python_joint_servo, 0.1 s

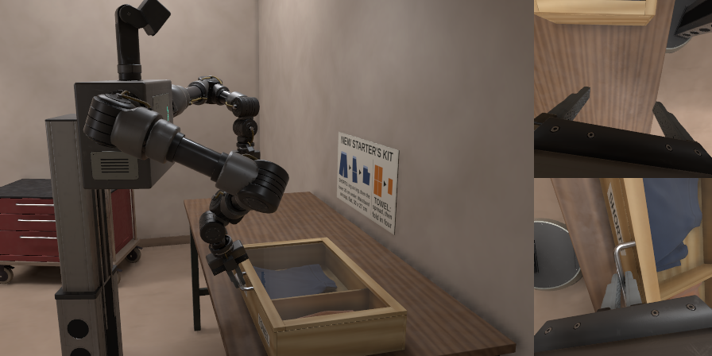R joints 69 7 -125 117 -49 -58 -99, 343 -34 106, 33 26 -91, 90 21 39, 10. L joints 113 73 -125 130 -76 -3 56, 352 444 302, 1 0 -100, -100 -2 -1, 110. Torso joints 922. Base. Camera 415 -1374 717, 1 98 -22, 100 -1 -1
right.servo_j([1.205, 0.131, -2.184, 2.042, -0.853, -1.007, -1.727])
right.gripper.move(0.010)
left.servo_j([1.974, 1.271, -2.175, 2.274, -1.326, -0.054, 0.981])
left.gripper.move(0.110)
torso.move(0.922)
base.move(0.000, 0.000, 0.000)

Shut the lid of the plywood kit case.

right.servo_j([1.201, 0.135, -2.186, 2.031, -0.840, -0.997, -1.741])
right.gripper.move(0.000)
left.servo_j([1.976, 1.268, -2.174, 2.274, -1.328, -0.050, 0.984])
